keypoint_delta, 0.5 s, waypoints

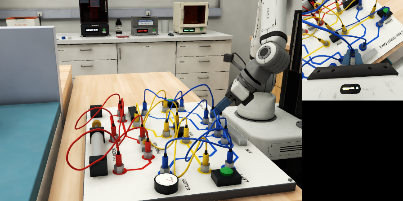R 195 320 869, -60 77 22, 33 -1 94, 12. Base. Camera 402, 0 31 95, 100 0 0

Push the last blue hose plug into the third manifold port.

R500512501503500510495501488 B500500500
